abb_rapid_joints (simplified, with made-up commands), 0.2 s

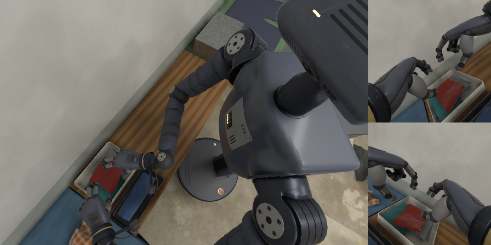R joints 35 6 -75 99 145 87 -86, 531 74 184, 60 14 -79, 79 -28 55, 49, tips 15 15 124, 24 79 125, 6 79 125, -10 40 66, -22 39 59. L joints 21 31 -15 89 93 -57 -53, 568 152 181, 19 -53 -83, -50 67 -55, 50, tips 15 -15 124, 23 -79 125, 7 -79 126, -10 -40 66, -21 -39 59. Torso joints 798. Base. Camera 306 160 876, -8 -37 -92, -100 5 7
T_ROB_R: MoveAbsJ [35.0,5.7,-74.9,99.0,144.5,86.9,-85.9], v10, fine, tool0;
T_ROB_R: g_MoveTo 49.4;
T_ROB_R: Set_thumb [15.2,14.8,124.1];
T_ROB_R: Set_index [23.9,79.0,125.3];
T_ROB_R: Set_middle [6.1,79.4,125.5];
T_ROB_R: Set_ring [-9.7,40.1,65.9];
T_ROB_R: Set_little [-21.6,39.2,59.0];
T_ROB_L: MoveAbsJ [20.8,31.0,-15.5,88.7,92.6,-56.7,-53.4], v10, fine, tool0;
T_ROB_L: g_MoveTo 49.6;
T_ROB_L: Set_thumb [14.7,-14.6,124.4];
T_ROB_L: Set_index [23.4,-79.2,125.3];
T_ROB_L: Set_middle [6.6,-79.2,125.5];
T_ROB_L: Set_ring [-9.8,-39.9,66.3];
T_ROB_L: Set_little [-21.3,-39.4,59.2];
Set_torso [798.5];
Set_base [0.0,0.0,0.0];

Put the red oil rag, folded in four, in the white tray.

T_ROB_R: MoveAbsJ [34.8,6.9,-75.1,101.4,144.5,87.7,-87.2], v50, fine, tool0;
T_ROB_R: g_MoveTo 56.0;
T_ROB_R: Set_thumb [15.2,11.0,124.1];
T_ROB_R: Set_index [23.9,81.8,125.3];
T_ROB_R: Set_middle [6.1,82.2,125.5];
T_ROB_R: Set_ring [-9.8,40.1,65.7];
T_ROB_R: Set_little [-21.3,39.7,58.7];
T_ROB_L: MoveAbsJ [20.0,31.7,-14.9,90.1,92.2,-56.1,-52.3], v40, fine, tool0;
T_ROB_L: g_MoveTo 55.2;
T_ROB_L: Set_thumb [14.7,-11.7,124.4];
T_ROB_L: Set_index [23.4,-82.0,125.3];
T_ROB_L: Set_middle [6.6,-82.1,125.5];
T_ROB_L: Set_ring [-9.8,-39.9,66.4];
T_ROB_L: Set_little [-20.8,-39.5,58.4];
Set_base [0.2,0.0,0.0];
